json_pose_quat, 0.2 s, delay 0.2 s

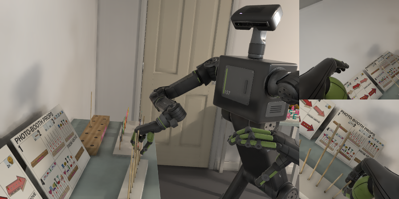R 490 -86 902, 25 0 -97, 89 -39 23, 6, tips 14 31 125, 16 57 126, 4 48 121, -10 40 66, -22 38 59. L 446 423 1107, 55 -56 -62, -43 44 -79, 96, tips 15 12 123, 21 -106 124, 4 -106 125, -13 -107 122, -28 -104 102. Base. Camera 902 817 1371, -43 -87 -24, -90 42 8
{"right": {"position": [0.490, -0.086, 0.902], "rotation": [0.071, 0.826, 0.550, 0.103], "gripper": 0.006, "thumb": [0.014, 0.031, 0.125], "index": [0.016, 0.057, 0.126], "middle": [0.004, 0.048, 0.121], "ring": [-0.010, 0.040, 0.066], "little": [-0.022, 0.038, 0.059]}, "left": {"position": [0.446, 0.423, 1.107], "rotation": [0.164, -0.341, 0.832, -0.406], "gripper": 0.096, "thumb": [0.015, 0.012, 0.123], "index": [0.021, -0.106, 0.124], "middle": [0.004, -0.106, 0.125], "ring": [-0.013, -0.107, 0.122], "little": [-0.028, -0.104, 0.102]}, "base": [0.000, 0.000, 0.000]}

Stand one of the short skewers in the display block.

{"right": {"gripper": 0.000, "thumb": [0.016, 0.040, 0.122], "middle": [0.004, 0.049, 0.121], "ring": [-0.010, 0.040, 0.067], "little": [-0.021, 0.038, 0.059]}}
